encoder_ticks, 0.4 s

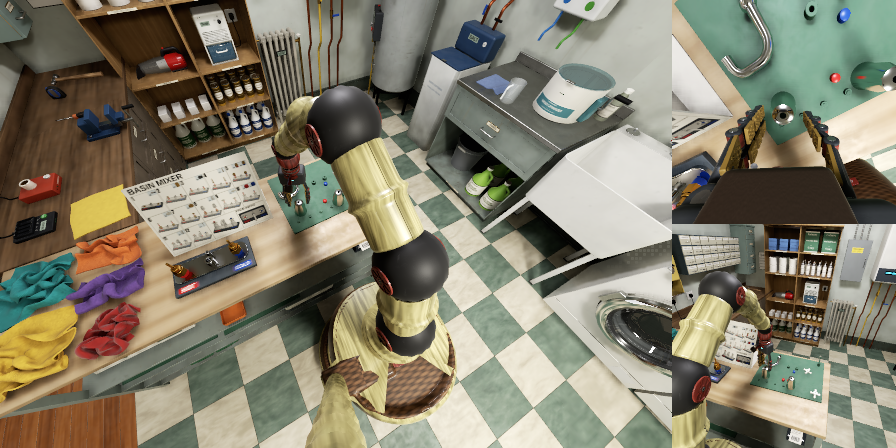R joints -10 20 28 87 0 45 31, 614 101 101, -1 0 -100, -36 -93 0, 62. Torso joints 246. Base. Camera 39 167 860, 46 -19 -87, -38 -93 0
1937,2272,2371,3041,2050,2557,2395,62,246,0,0,2048

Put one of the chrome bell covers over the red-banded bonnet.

1937,2306,2393,3033,2050,2508,2395,62,245,0,0,2048
